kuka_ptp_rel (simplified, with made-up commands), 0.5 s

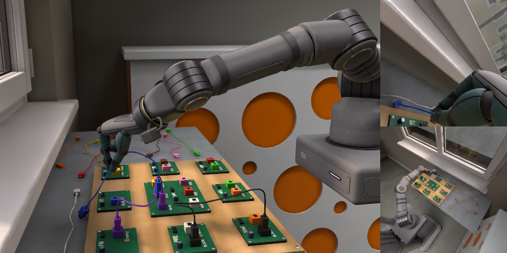R joints -56 66 -54 61 -5 47 70, 644 165 901, 17 -25 -95, 80 -53 28, 0, tips 12 36 105, 14 43 105, 5 38 53. Torso joints 509. Base. Camera 632 903 1133, -17 -96 -22, -98 18 -1

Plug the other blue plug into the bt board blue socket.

PTP_REL {A1 -1.69, A2 -4.84, A3 -1.10, A4 3.79, A5 -0.97, A6 0.10, A7 -2.34}
GRIP(0.1)
